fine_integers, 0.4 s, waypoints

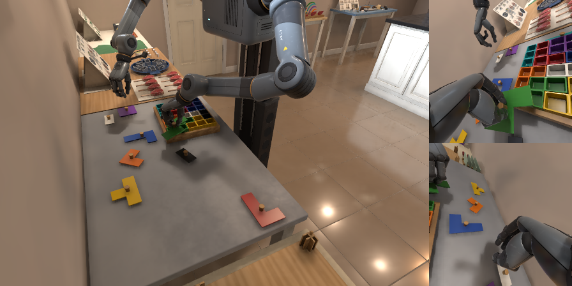R 453 -301 163, 0 0 -100, 87 50 0, 15, tips 16 31 123, 25 62 125, 6 62 125, -13 40 67. L 377 -7 116, 1 -2 -100, -51 86 -2, 9, tips 17 -33 123, 24 -58 124, 6 -59 124, -13 -42 57. Base. Camera 801 772 674, -50 -62 -61, -77 63 0
45258,-30141,16342,-15739,-27156,-17,1541,1645,3055,12329,2490,6244,12472,560,6247,12469,-1308,4002,6678,37678,-679,11614,-8242,30235,-300,858,1682,-3337,12316,2448,-5783,12424,560,-5906,12386,-1349,-4216,5671,0,0,0

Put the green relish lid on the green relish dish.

45248,-30199,16374,-15747,-27186,-7,1537,1658,3048,12329,2534,6246,12473,560,6307,12472,-1310,4002,6688,31458,-6256,10827,-4118,31173,-446,0,1867,-4753,11849,2350,-5003,12136,560,-5209,12101,-1327,-4139,5737,2,7,-3
